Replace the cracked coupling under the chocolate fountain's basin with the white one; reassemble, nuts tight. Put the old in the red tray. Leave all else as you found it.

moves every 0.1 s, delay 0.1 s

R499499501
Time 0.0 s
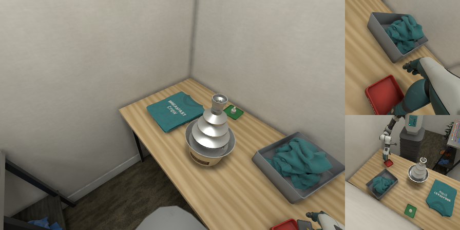C545 R607647270500600500566500575096t515488623i521606624m504606625r487607622l472604602e576620177 E542545

E491500
E469501
E437501
E404502
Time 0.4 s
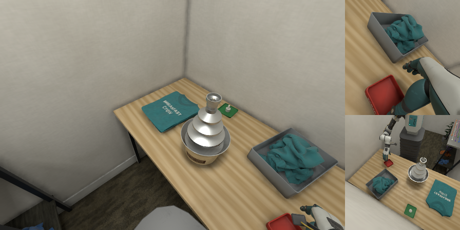C545 R603647281500600500557500582096t515488623i521606624m504606625r487607622l472604602e582620185 E535545

E377502
E360502
E355502
E363502
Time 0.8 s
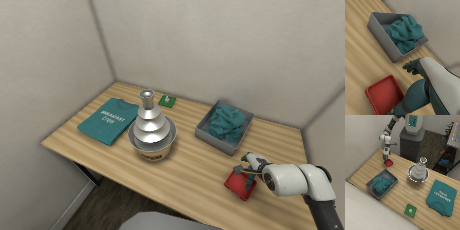C546 R568647322500600500513500599096t515488623i521606624m504606625r487607622l472604602e594620227 E508545

E384502
E414502
E450501
hold
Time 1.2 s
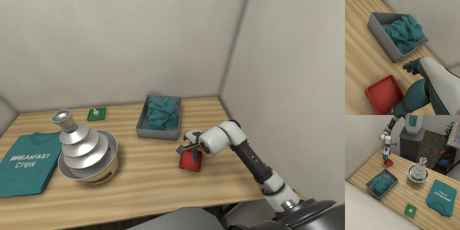C546 R516647343500600500463500593096t515488623i521606624m504606625r487607622l472604602e585620273 E479546

hold
hold
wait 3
R499498500
R499493500e502493501
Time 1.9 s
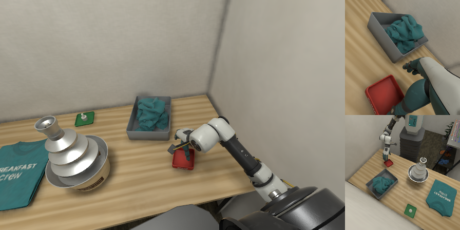C546 R513647344500600500461500592096t515488623i521606624m504606625r487607622l472604602e584620275 E477546

R499488500e502487500
R499485500e502484499
R499489499e502488499
R499496499
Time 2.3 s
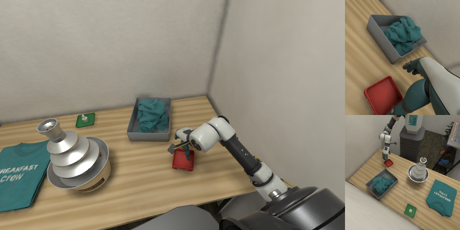C546 R513646344500600500461500592096t515488623i521606624m504606625r487607622l472604602e584619276 E477546

hold
hold
hold
hold
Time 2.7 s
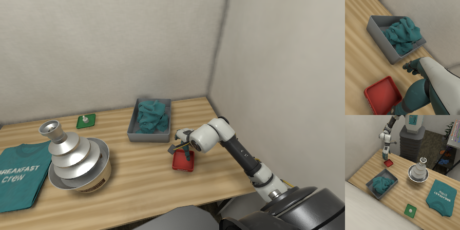C546 R513647344500600500461500592096t515488623i521606624m504606625r487607622l472604602e583620275 E477546

hold
Ri499500500m500493500r500499500
Ri497500500m500467494r500480501l501492504
Ri495500500m501444473r501448487l503463506
Ri495500500m502448456r502437457l507439486
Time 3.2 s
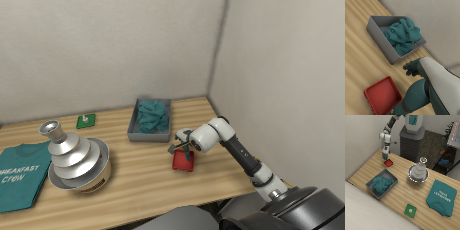C546 R513646344500600500461500592086t515488623i518605624m505573618r488583622l473592608e584620276 E477546

Rm501471460r502457447l507445457
Rr502485460l504472453
Rm501498493r501498486l501496471
Rm501500494r500500498l500501493
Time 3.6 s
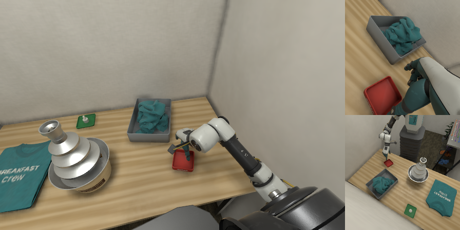C546 R513646344500600500461500592072t515488623i515605624m506544579r490540569l478538563e584620276 E477546

Rr500500498l501500498
Rm500500497r500501497l500500498
Rr500500498l500500498
Rr500500498
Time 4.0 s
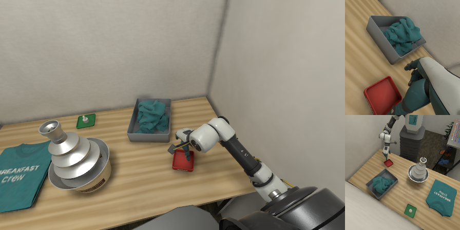C546 R513646344500600500461500592072t515488623i515605624m506544575r490540567l479539560e584620276 E477546

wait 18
R497501498498502502500
R494503497495504505500
R491505496492506509500
R489506496490508512500
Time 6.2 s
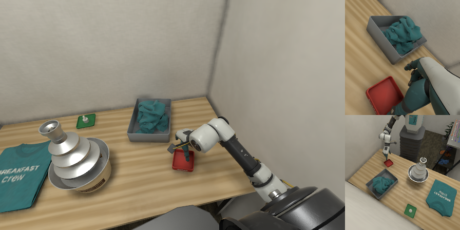C546 R511648343495600496464502593072t515488623i515605624m506544575r490540566l479539560e583620275 E477546

R488506496489509513500
R488505496489510513500
R487504496489510513500
R487503497489509512500
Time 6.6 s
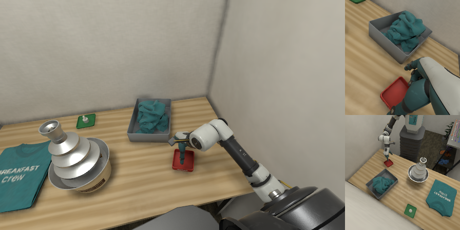C546 R507650341479596484474510596072t515488623i515605624m506544575r490540566l479539560e582621275 E477546

R488502497489509512500
R489501498489510512500
R489500498489510513500
R489500499489510512500
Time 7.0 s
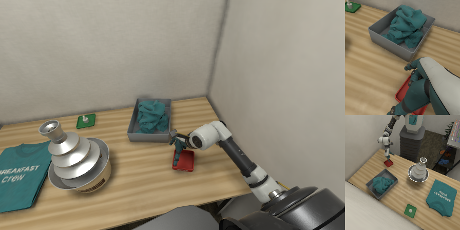C546 R501651340458586473485523596072t515488623i515605624m506544575r490540566l479539560e580622274 E477546

R489499500489510512500
R489498500489510512500
R489497501488510512500
R489496502488510512500
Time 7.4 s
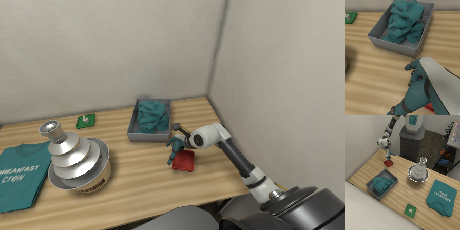C546 R497651339442575468493535594072t515488623i515605624m506544575r490540566l479539560e579622274 E477546

R490495503489511512500
R491495503489511512500
R491495503489510512500
R491494504489510512500
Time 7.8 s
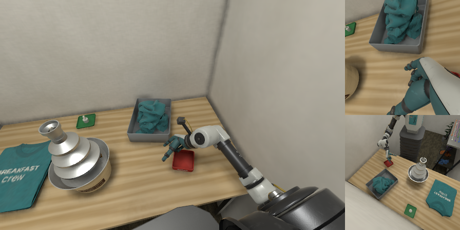C546 R492648340424556467499551586072t515488623i515605624m506544575r490540566l479539560e577624273 E477546

R491493505489510512500
R492493506488510511500
R493493507488510511500
R494492507489510512500
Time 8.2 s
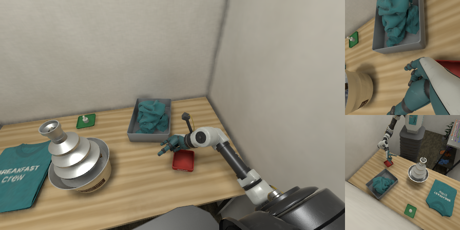C546 R488645343412537471502564577072t515488623i515605624m506544575r490540566l479539560e576625273 E477546

R494492508489510512500
R495492508489511512500
R495491509489511512500
R496491510489510512500
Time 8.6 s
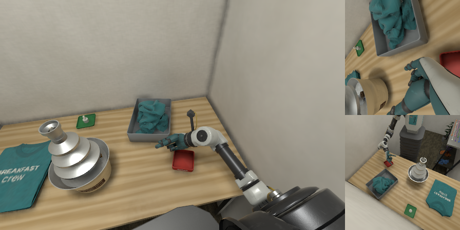C546 R486642347404517480500576566072t515488623i515605624m506544575r490540566l479539560e574625273 E477546

R496491511488510512500
R497491511489510512500
R498491511489510512500
R499490512489510512500
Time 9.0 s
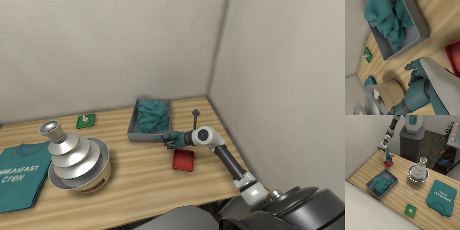C546 R485638352400498493495585553072t515488623i515605624m506544575r490540566l479539560e572626272 E477546

R499490513489510513500
R500490513489510513500
R501491513489510513500
R501491513489510513500
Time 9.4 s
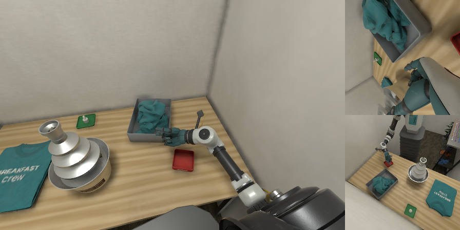C546 R485634358402481508486590540072t515488623i515605624m506544575r490540566l479539560e570627272 E477546

R502491514489509513500
R503491514489509513500
R504491515490510513500
R504491514491510512500
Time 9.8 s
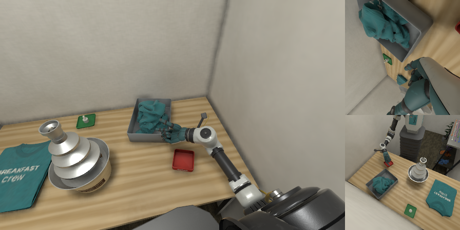C546 R487630364409466525473592528072t515488623i515605624m506544575r490540566l479539560e568628272 E477546

R503494509494506508500
hold
hold
hold
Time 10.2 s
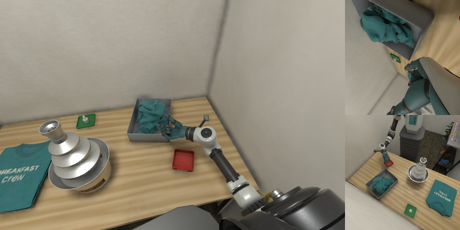C546 R488628368415460534467591524072t515488623i515605624m506544575r490540566l479539560e567628272 E477546

hold
hold
R497497498
hold
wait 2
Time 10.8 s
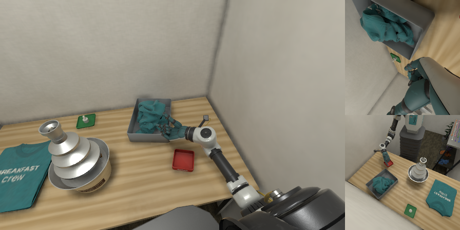C546 R488628368415460534467591524072t515488623i515605624m506544575r490540566l479539560e567629272 E477546

hold
R499498500
R499494503499502502500
R500486508499505506500
R501477513499508511500
R504470517498511515500
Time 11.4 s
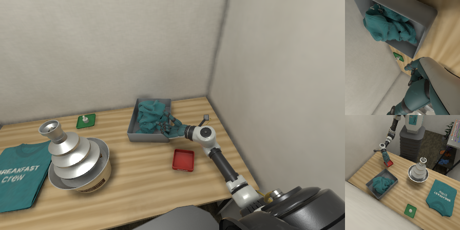C546 R488623371420454539461589525072t515488623i515605624m506544575r490540566l479539560e565629272 E477546

R508464521497514519500
R513460525495516523500
R518458527493518527500
R523460528491520530500
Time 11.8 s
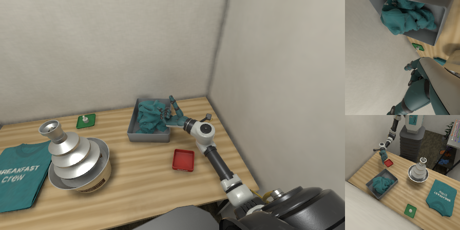C546 R495607382448437557441575530072t515488623i515605624m506544575r490540566l479539560e561630273 E477546

R529466528489520533500
R533473527486520535500
R534482524483519536500
R532492521481518536500
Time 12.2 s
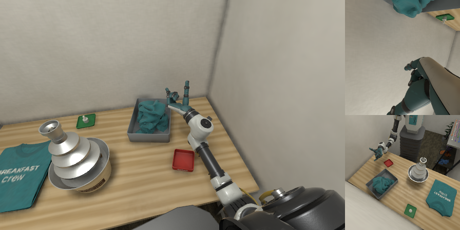C546 R508596392491435575423553536072t515488623i515605624m506544575r490540566l479539560e555631274 E477546

R529502518479516536500
R522511514478514536500
R514518509477512535500
R506522504476509532500
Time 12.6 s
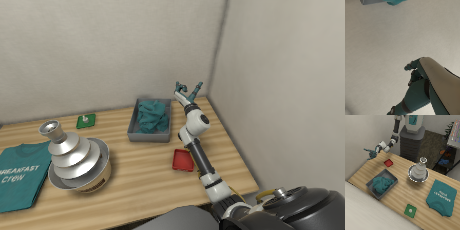C546 R520600400534466588412522543072t515488623i515605624m506544575r490540566l479539560e546632275 E477546

R499524501477507529500
R493524498479505525500
R489523496481503522500
R487519494483501518500
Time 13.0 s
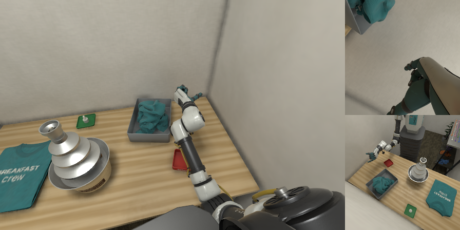C546 R521612401547510588412502547072t515488623i515605624m506544575r490540566l479539560e537632276 E477546

R486515494486500515500
R488510494490500511500
R491506496493500507500
hold
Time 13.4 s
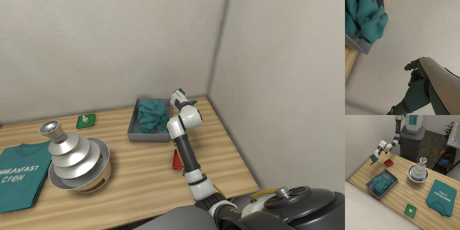C546 R516619399543534584412493548072t515488623i515605624m506544575r490540566l479539560e532631276 E477546

R498500499499500501500
hold
hold
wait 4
B497503504
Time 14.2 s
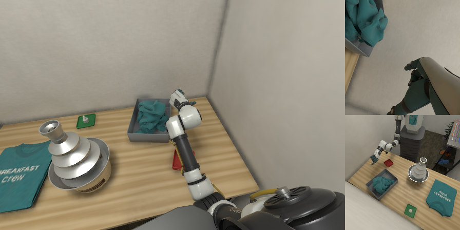C546 R515620398542536583412492548072t515488623i515605624m506544575r490540566l479539560e532631277 E477546

B490510512
B483517521
B476524529
R497495494 B470529536
